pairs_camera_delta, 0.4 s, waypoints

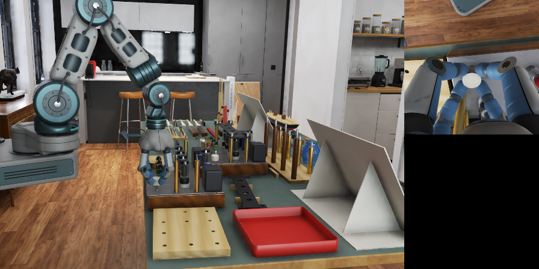R -142 135 1149, -2 98 21, 66 -14 74, 24, tips 0 -20 157, 21 0 157, 0 22 157, -22 0 157. Base. Camera 470, 2 -98 -21

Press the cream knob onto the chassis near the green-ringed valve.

position x=+0 y=+9 z=+2 grip=-14 thumb thumb_x=+0 thumb_y=+14 thumb_z=-7 index index_x=-20 index_y=+0 index_z=-10 middle middle_x=+0 middle_y=-22 middle_z=-11 ring ring_x=+20 ring_y=+0 ring_z=-10 | base forward=+0 left=+0 turn_left=+0.0
